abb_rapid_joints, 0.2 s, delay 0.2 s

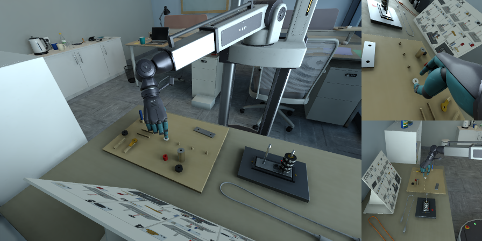R joints 27 79 181 38 -72 -76, 689 -202 51, -5 7 -100, 76 65 1, 12, tips 15 26 122, 15 69 123, 6 37 87, -9 32 79, -18 32 71. Torso joints 690. Base. Camera 1068 87 443, -70 -40 -59, -46 89 -6
MoveAbsJ [27.5,79.4,180.9,38.1,-72.4,-76.3], vmax, fine, tool0;
g_MoveTo 12.2;
Set_thumb [15.0,25.8,121.9];
Set_index [15.2,69.2,122.9];
Set_middle [6.4,36.9,87.0];
Set_ring [-9.0,31.7,78.6];
Set_little [-18.2,32.1,70.7];
Set_torso [689.7];
Set_base [0.0,0.0,0.0];

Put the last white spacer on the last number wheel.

MoveAbsJ [27.3,79.3,180.1,38.0,-72.2,-76.2], vmax, fine, tool0;
g_MoveTo 12.3;
Set_thumb [15.0,25.3,122.0];
Set_index [15.2,69.1,122.9];
Set_ring [-9.2,31.6,78.2];
Set_little [-17.5,32.3,71.1];
